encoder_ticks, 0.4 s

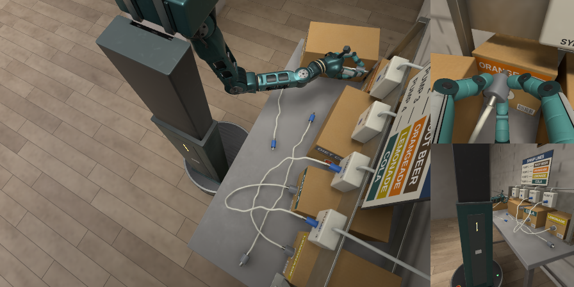R joints 57 10 81 100 -25 24, 425 -486 160, 38 -88 -27, -85 -23 -47, 25, tips 0 -23 151, 14 8 151, -21 12 151. Torso joints 716. Base. Camera -336 -365 1028, 23 26 -94, 50 -86 -11
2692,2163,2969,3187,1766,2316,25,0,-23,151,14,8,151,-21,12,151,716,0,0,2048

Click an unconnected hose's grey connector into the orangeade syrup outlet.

2681,2213,2763,3432,1764,2071,10,0,2,138,-11,-9,132,5,-6,135,716,0,0,2048
